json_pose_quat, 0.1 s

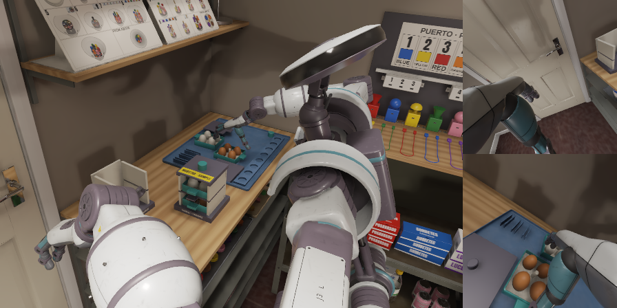R 507 -640 86, 1 0 -100, 98 -22 0, 119, tips 21 -37 137, 30 153 137, 5 154 139. L 547 417 305, 1 0 -100, -100 -1 -1, 119, tips 22 14 152, 30 -130 154, 6 -130 154. Base. Camera 99 837 931, 23 -83 -51, -95 -29 5
{"right": {"position": [0.507, -0.640, 0.086], "rotation": [0.001, 0.781, 0.624, 0.003], "gripper": 0.119, "thumb": [0.021, -0.037, 0.137], "index": [0.030, 0.153, 0.137], "middle": [0.005, 0.154, 0.139]}, "left": {"position": [0.547, 0.417, 0.305], "rotation": [0.005, -0.709, 0.705, -0.004], "gripper": 0.119, "thumb": [0.022, 0.014, 0.152], "index": [0.030, -0.130, 0.154], "middle": [0.006, -0.130, 0.154]}, "base": [0.000, 0.000, 0.000]}

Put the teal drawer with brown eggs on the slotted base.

{"right": {"position": [0.504, -0.644, 0.084], "rotation": [0.001, 0.782, 0.623, 0.001], "thumb": [0.021, -0.038, 0.136]}, "left": {"position": [0.547, 0.417, 0.304], "rotation": [0.004, -0.709, 0.705, -0.003]}}
